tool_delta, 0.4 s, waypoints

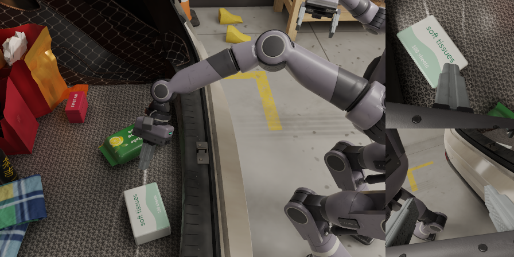R 392 565 950, -31 37 -87, -95 -6 31, 94. L -130 733 539, -28 78 -56, -91 -2 42, 0. Camera 886, 0 74 68, 100 0 0

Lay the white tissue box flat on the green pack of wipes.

L491502520500501500500
